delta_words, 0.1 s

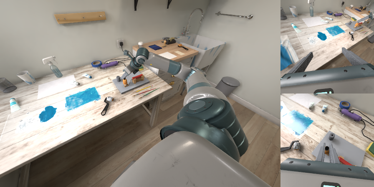R -128 435 600, -54 78 32, 51 0 86, 17. L -611 365 41, 15 63 76, 95 -30 6, 128. Base. Camera 550, 0 72 69, 100 0 0

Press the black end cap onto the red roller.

R down 12 close 16 L right 0 B500500500
